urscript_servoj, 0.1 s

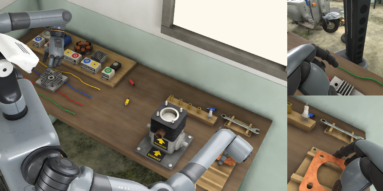R joints 53 37 -40 58 75 -55 -4, 738 -200 18, -11 21 -97, 91 41 -2, 65, tips 16 -9 123, 29 102 125, 6 44 68, -13 40 61. L joints -34 95 21 96 128 -105 -86, 265 520 110, -45 8 -89, 8 100 5, 44, tips 17 -5 124, 27 -88 125, 6 -43 75, -13 -40 67. Torso joints 607. Base. Camera 13 -780 1219, 35 60 -72, 87 -48 2
servoj([0.9252, 0.6404, -0.7039, 1.0067, 1.3063, -0.9568, -0.0762]) # right
rq_move(83) # right
set_thumb([0.016, -0.009, 0.123]) # right
set_index([0.029, 0.102, 0.125]) # right
set_middle([0.006, 0.044, 0.068]) # right
set_ring([-0.013, 0.040, 0.061]) # right
servoj([-0.5916, 1.6587, 0.3583, 1.6710, 2.2376, -1.8340, -1.5048]) # left
rq_move(138) # left
set_thumb([0.017, -0.005, 0.124]) # left
set_index([0.027, -0.088, 0.125]) # left
set_middle([0.006, -0.043, 0.075]) # left
set_ring([-0.013, -0.040, 0.067]) # left
set_torso([0.607])
set_base([0.000, 0.000, 0.0000])

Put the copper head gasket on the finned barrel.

servoj([0.9259, 0.6389, -0.7048, 1.0040, 1.3063, -0.9565, -0.0773]) # right
rq_move(85) # right
set_thumb([0.016, -0.010, 0.123]) # right
set_index([0.029, 0.104, 0.124]) # right
set_middle([0.006, 0.044, 0.069]) # right
servoj([-0.5907, 1.6593, 0.3574, 1.6708, 2.2381, -1.8340, -1.5047]) # left
set_ring([-0.013, -0.040, 0.068]) # left
set_base([0.000, 0.000, 0.0004])
